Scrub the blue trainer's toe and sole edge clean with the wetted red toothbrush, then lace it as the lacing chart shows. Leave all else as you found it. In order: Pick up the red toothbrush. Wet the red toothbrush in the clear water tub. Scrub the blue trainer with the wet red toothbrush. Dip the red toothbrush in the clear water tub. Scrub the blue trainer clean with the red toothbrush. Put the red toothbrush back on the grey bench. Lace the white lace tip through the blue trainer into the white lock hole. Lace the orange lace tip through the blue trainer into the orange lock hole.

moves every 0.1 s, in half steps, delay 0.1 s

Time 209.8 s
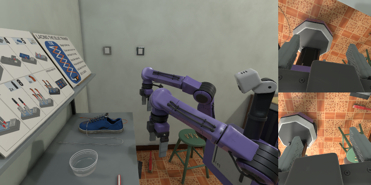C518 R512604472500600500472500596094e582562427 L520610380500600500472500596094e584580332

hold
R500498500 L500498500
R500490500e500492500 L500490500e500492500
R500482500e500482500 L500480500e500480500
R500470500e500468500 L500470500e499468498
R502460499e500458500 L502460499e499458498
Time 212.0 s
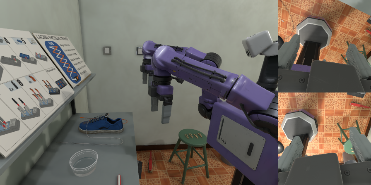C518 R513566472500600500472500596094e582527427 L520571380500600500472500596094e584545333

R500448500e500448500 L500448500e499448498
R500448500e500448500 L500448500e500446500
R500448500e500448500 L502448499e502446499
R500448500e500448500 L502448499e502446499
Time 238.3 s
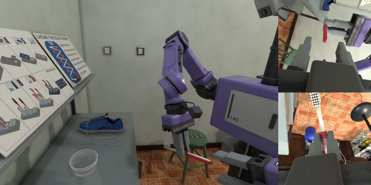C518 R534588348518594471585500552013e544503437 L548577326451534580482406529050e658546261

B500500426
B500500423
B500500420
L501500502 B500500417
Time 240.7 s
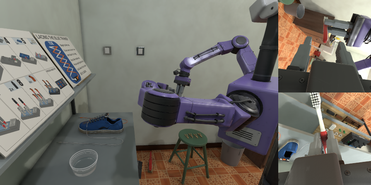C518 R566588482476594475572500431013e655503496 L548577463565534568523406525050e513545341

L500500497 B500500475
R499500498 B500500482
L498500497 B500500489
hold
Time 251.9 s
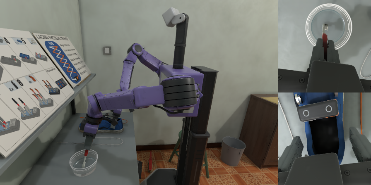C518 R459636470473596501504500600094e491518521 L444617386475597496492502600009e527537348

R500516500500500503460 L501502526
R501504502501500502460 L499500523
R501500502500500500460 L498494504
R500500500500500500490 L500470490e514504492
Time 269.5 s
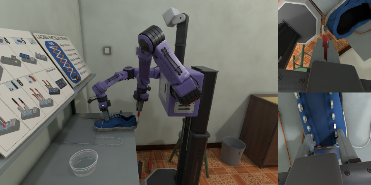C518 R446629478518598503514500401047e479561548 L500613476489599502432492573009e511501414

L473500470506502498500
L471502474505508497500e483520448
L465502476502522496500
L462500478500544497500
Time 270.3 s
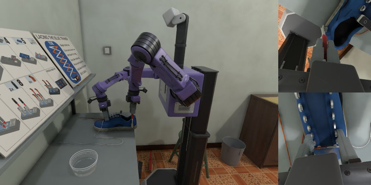C518 R446629478518598503514500401047e479562548 L488612468494600508459491591009e504509396

L419502489499506516500e491512494
L423502489499500523500
L434504491495512528500
L440504492492534530500
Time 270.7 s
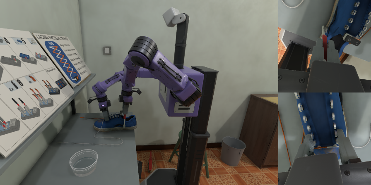C518 R446629478518598503514500401047e479562548 L476613466487599508464488593009e502513394

L459504495490550524500
L488502497491554511500e493516483
L520500503495542494500
L541500505500524480500
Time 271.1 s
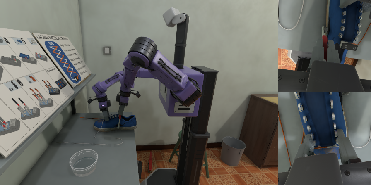C518 R446629478518598502514500401047e479562548 L471613465478597508491490599009e501513393

L560498508502510472500
L573500512503504476500e499506491
L578500513501496484500e505492504
L576500510501484492500
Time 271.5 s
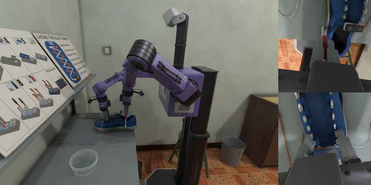C518 R446629478518598502514500401047e479562548 L481612467491599510498490599009e501515390

L566500509502466496500
L555500512500446497500
L547502518502430499500e533448563
L541500522499416498500e539446578
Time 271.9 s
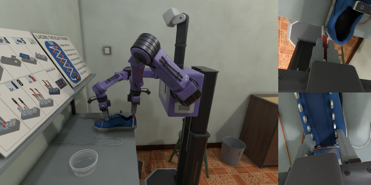C518 R446629478518598503514500401047e479562548 L492612468492599509476489596009e504510395

L535502524500420500500e540452580
L530500525500434500500e537462572
L523500528497456500500
L516500536495478496500
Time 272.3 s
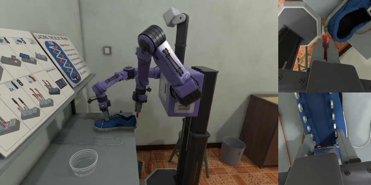C518 R446629478518598503514500401047e479562548 L499612473489599504437490577009e510501408

hold
L500502500502498499500
L491502477506500501500
L482500468
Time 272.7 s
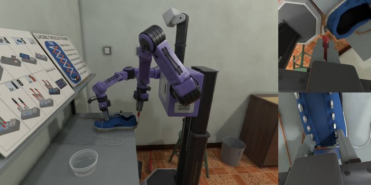C518 R446629478518598502514500401047e479562548 L500612476490599502432492573009e512500415

L475500469506502498500
L470500472505508497500e482518447
L465502476504522495500
L461500476502544496500
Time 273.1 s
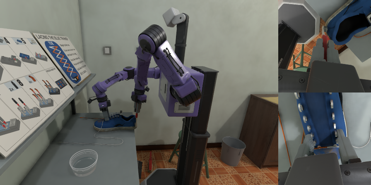C518 R446629478518598502514500401047e479562548 L496612471491599506434490574009e511501407

L453500482502556499500
L443500486500554500500e464548447
L433502489500538503500e469542463
L421502490499518508500e478530479
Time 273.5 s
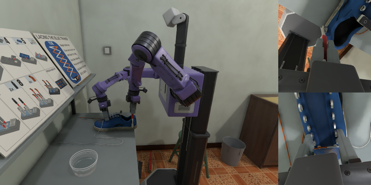C518 R446629478518598502514500401047e479562548 L488612468495600508458491590009e505508397

L419502489499506516500
L423502489496500522500
L436502489494512526500
L448504493493534527500
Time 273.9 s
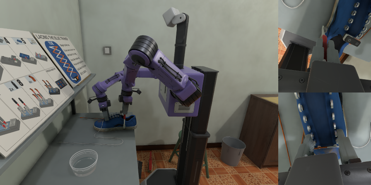C518 R446629478518598502514500401047e479562548 L475613466487599507464488593009e502512394

L465504496492544520500e497506495
L478504496495532513500e495508494
L489502498e498506497
L494502499498504504500
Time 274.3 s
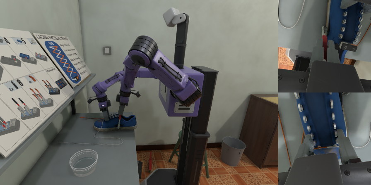C518 R446629478518598502514500401047e479562548 L470613465478597508485489598009e502512394

hold
L497502500
L500502500500502500500
L506498501497518492500
L515496504496534484500
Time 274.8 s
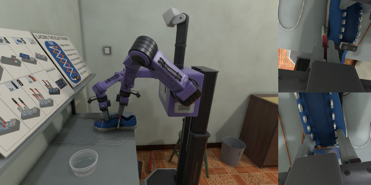C518 R446629478518598502514500401047e479562548 L470613465477597507486489598009e502512394

L531494505499532474500
L546496509502520472500e487528475
L564498511504508475500e494516485
L575500512503502480500e501502494
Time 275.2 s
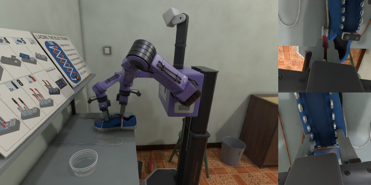C518 R446629478518598502514500401047e479562548 L475612466490599509501491600009e500516391

L577500511502490489500e509484506
L570500509501476494500
L560500511500456497500
L552502514500438497500
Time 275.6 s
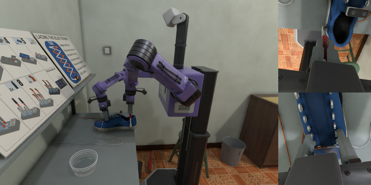C518 R446629478518598502514500401047e479562548 L487612468497599510496490599009e501514391

L544502520502422499500e538444564
L538502522502414499500e544444572
L532500524500420500500e542452573
L526500526499436498500
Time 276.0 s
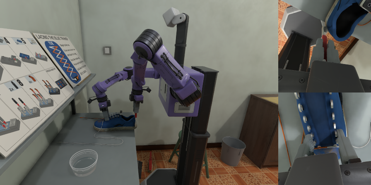C518 R446629478518598502514500401047e479562548 L496612471494599509456490589009e507505401

L519500533496460498500
L510500535495480496500
L503500515499494498500
L496500488503500500500
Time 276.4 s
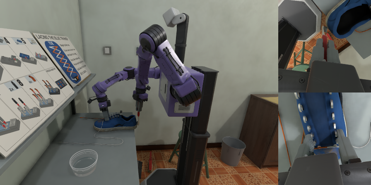C518 R446629478518598502514500401047e479562548 L500612476493600504432492573009e512500412

L486500471507500503500
L479500468507502500500
L472502471505510497500e480520448
L468502476504522495500
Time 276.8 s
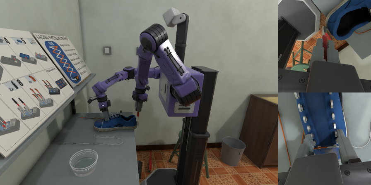C518 R446629478518598502514500401047e479562548 L498612473492599507432489572009e512500409

L461502476502542496500
L455500478500556500500
L444500484501558504500e467544455
L439500490501548504500e469546461
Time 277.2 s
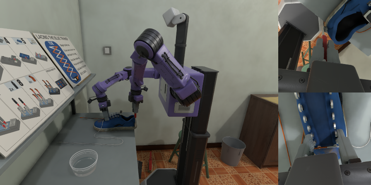C518 R446629478518598502514500401047e479562548 L493612469498599510448490585009e506506398

L424500490500528507500e476536473
L417502491501510512500e486520488
L419502489501502522500e497502500
L429502490499502526500e504492509
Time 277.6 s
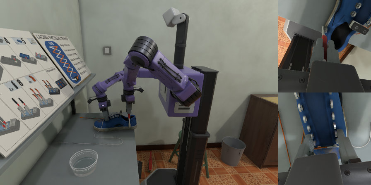C518 R446629478518598502514500401047e479562548 L482612467497600509467491594009e502513393

L440502492494518529500e504492512
L454502494491536526500
L480502497491550514500
L507500500492554499500
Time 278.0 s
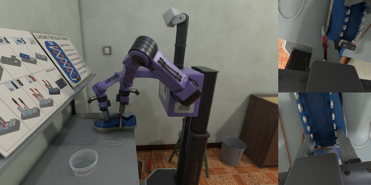C518 R446629478518598502514500401047e479562548 L471612466483598508477488597009e502512394

L532498504498540484500
L549498507503522476500e488524477
L566498509503508476500e494514485
L577500511503502480500e501502494
